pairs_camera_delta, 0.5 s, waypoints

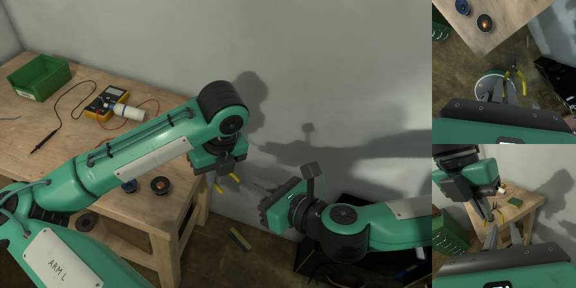R 75 89 617, -63 -26 73, 75 -46 48, 26. L -4 78 630, -7 66 75, 91 -27 32, 6. Camera 707, 7 -66 -75

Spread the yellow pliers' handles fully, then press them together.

R: position x=-3 y=+0 z=+2 rotation rx=-0.1 ry=+0.0 rz=+0.1 | L: position x=+3 y=+1 z=-1 rotation rx=-0.1 ry=+0.2 rz=-0.1 grip=-6
